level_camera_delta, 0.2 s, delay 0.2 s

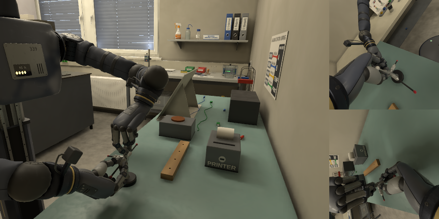R -117 315 495, 29 0 96, 68 71 -21, 4, tips 14 36 124, 23 54 125, 6 56 124, -10 43 56, -22 42 51. L -106 282 530, 1 100 1, 70 -2 72, 2, tips 14 -38 124, 24 -58 126, 6 -53 125, -10 -41 57, -22 -41 51. Camera 1244, 1 29 96, 100 -2 0

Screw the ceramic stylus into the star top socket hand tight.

R500502498500500500496t500513496i499493497m501497498r500500500l500500500 L500500500500481499502t500502500i500499500m500498500r500501501l500500500
